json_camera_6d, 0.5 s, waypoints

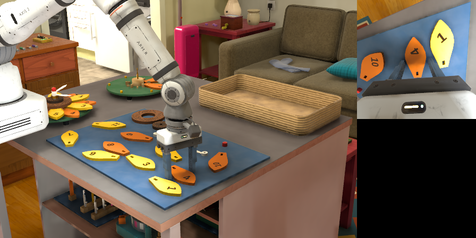R 5 137 1312, 3 93 36, -86 20 -47, 63. Base. Camera 625, -2 -93 -36
{"arm": {"position": [0.005, 0.137, 1.312], "rotation": [0.511, 0.294, -0.808, -0.859, 0.203, -0.469], "gripper": 0.063}, "base": [0.000, 0.000, 0.000]}

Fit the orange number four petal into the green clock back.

{"arm": {"position": [0.005, 0.139, 1.313], "rotation": [0.511, 0.293, -0.808, -0.859, 0.204, -0.469], "gripper": 0.023}, "base": [0.000, 0.000, 0.000]}
